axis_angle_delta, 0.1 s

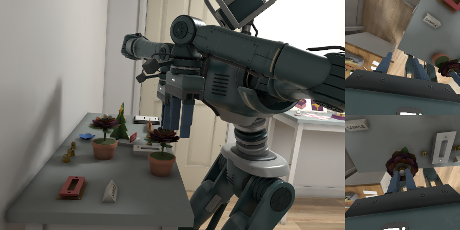R 297 65 157, 0 0 -100, -5 -100 0, 16. L 339 304 207, 0 0 -100, 4 -100 0, 55. Base. Camera 564 918 367, -31 -93 -20, -95 30 9

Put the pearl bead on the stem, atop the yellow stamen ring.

right position: 0.0 0.0 0.0; gripper: 2.2
base: 0.0 0.0 0.0
